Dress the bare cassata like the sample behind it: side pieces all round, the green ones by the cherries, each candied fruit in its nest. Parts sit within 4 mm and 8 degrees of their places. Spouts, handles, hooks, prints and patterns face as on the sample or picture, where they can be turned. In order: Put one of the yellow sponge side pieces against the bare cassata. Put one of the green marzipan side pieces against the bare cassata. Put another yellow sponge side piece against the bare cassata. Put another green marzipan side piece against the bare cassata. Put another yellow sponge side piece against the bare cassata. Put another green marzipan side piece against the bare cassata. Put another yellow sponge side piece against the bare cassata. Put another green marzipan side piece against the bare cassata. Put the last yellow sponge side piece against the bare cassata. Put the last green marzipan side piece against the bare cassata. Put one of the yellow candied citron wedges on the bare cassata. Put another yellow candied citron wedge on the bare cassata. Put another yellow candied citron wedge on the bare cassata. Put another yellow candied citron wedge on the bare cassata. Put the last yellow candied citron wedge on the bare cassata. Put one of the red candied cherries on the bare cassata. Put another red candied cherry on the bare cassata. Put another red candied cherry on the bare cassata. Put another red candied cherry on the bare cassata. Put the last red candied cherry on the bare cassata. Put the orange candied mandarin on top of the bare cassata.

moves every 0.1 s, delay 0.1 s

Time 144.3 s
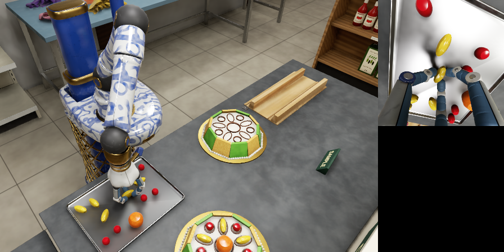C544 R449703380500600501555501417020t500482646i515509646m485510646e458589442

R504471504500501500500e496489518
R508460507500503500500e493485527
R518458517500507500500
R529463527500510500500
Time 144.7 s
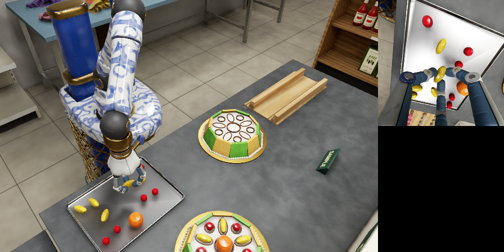C544 R451690382500600500552500415020t500482647i515509646m485509646e455585450

R538476536500511501500
R543490541500513501500
R545497542501514500500
R545498542501514500500e498496524
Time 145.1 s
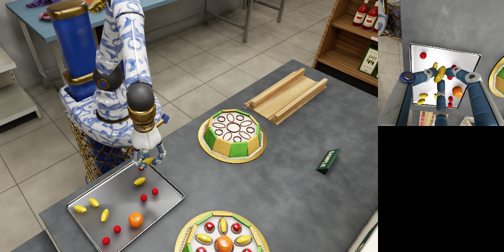C544 R468681398500600499536499407020t500482647i515509646m485509646e450578465

R545498542501515500500i495495497m505495497e501498522
R545498543500516500500e502499520
R545498542500516499500e504500519
R545498542500515499500e508502519
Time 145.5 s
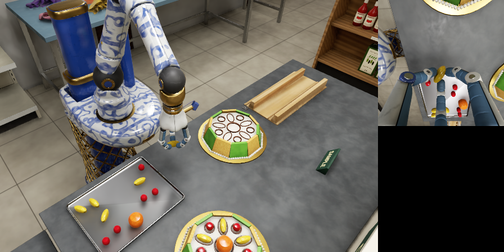C544 R488680416499600499514499401020t500482647i515509646m485509646e449577475

R545498542501514499500e512505520
R545498542501514500500
R545498542500513500500
R545499541500512499500
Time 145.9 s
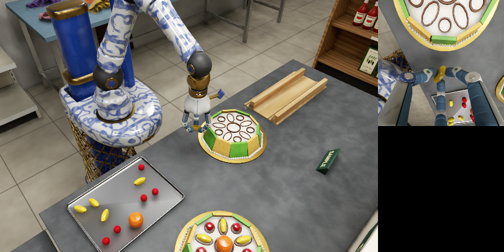C544 R507680434499600499493499400020t500482647i515509646m485509646e454579484

R540505538501510499500i496496498m504495498
R534512532501508499500
R523516521
R512515510
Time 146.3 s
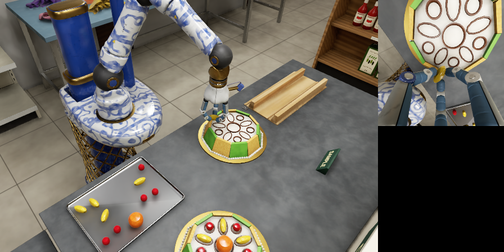C544 R523683450499600500480500402020t500482647i515509646m484509646e463584493

R504509503
hold
hold
hold
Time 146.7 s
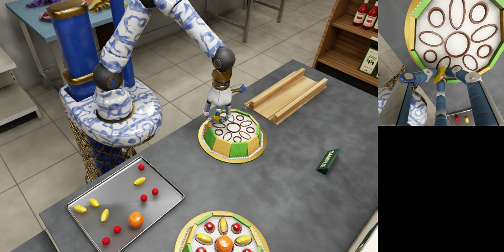C544 R525686452500600500480500402020t500482647i515509646m484509646e466587494

R503502498
R506505496500499500500
R506509496
R505510497
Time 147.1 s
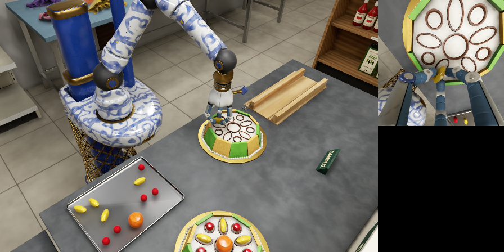C544 R527688451500600500481500402020t500482647i515509646m484509646e468588494

R503508498
R501506499t500505498i498497499m503496499
R500503500t500502499i499499499m501499499
Rt500499500i501500500m499500500
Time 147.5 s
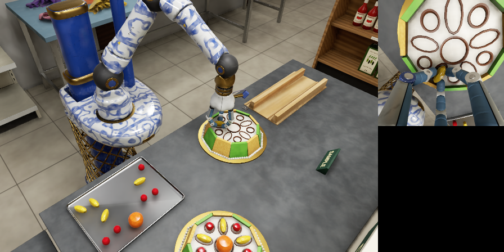C544 R528691450500600500481500402020t500482647i515509646m484509647e471590494

Rt500499500i501501500m499501500
Rt500498500i502501500m498501500
Rt500498500i502501500m498501500
Rt500497500i503501500m497501500
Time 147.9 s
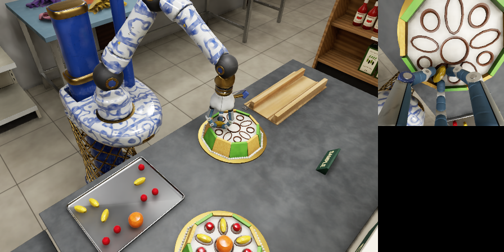C544 R528691450500600500481500402024t500479647i517510646m482510647e471590494

Ri502501500m498501500
hold
hold
Ri501500500
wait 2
R499493500
R498485499t500498500i501501500m499501500
